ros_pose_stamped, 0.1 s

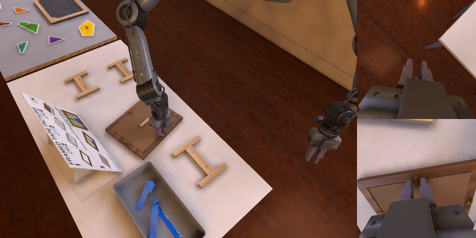R 400 -309 42, 1 0 -100, 89 -46 1, 20. L 477 330 149, 37 -5 -93, -15 -99 -1, 20. Base. Camera 990 -162 960, -59 -6 -80, -17 98 4
right_pose: {position: {x: 0.3996, y: -0.3087, z: 0.0416}, orientation: {x: 0.854, y: 0.521, z: 0.002, w: 0.002}}
right_gripper: {position: 0.0200}
left_pose: {position: {x: 0.4769, y: 0.3301, z: 0.1492}, orientation: {x: 0.979, y: -0.073, z: 0.190, w: 0.011}}
left_gripper: {position: 0.0200}
base: {forward: 0.0000, left: 0.0000, turn_left: 0.000}

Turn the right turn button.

right_pose: {position: {x: 0.4069, y: -0.3221, z: 0.0736}, orientation: {x: 0.854, y: 0.521, z: 0.002, w: 0.002}}
left_pose: {position: {x: 0.4772, y: 0.3296, z: 0.1491}, orientation: {x: 0.979, y: -0.073, z: 0.190, w: 0.011}}
base: {forward: -0.0001, left: -0.0001, turn_left: 0.000}
